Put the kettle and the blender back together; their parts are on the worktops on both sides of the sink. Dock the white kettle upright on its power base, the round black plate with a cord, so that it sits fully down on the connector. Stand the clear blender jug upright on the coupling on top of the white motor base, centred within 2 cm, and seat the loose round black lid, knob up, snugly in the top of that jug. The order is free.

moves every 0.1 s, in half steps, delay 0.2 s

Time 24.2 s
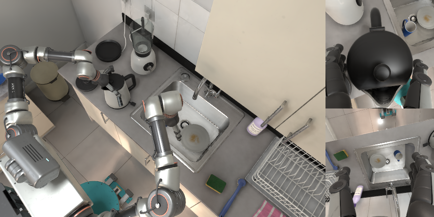C564 R515759357500600500433500574126t500425645i523574647m500574647r477574647e511717273 L442812443549584522541500409126t500582642i523420643m500420644r477420644e331749437

Lt500487503i500513503r500513503
Lt500496501i500510501m500510501r500510501
Lt500511496i500510500m500510500r500511500
Li500512500m500499500r500511500
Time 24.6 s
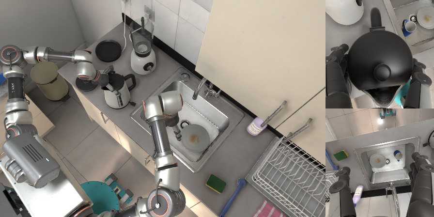C564 R515759358500600500433500574126t500425645i523574647m500574647r477574647e511717273 L442812443549584522541500409122t500572644i523431646m500432647r477431647e331749437

Lt500494503i500501501m500502501r500500501
Lt500475508i500503502m500504502r500500502
Lt500462509i500507502m500515503r500506502
Lt500466506i500512502m500517503r500513502
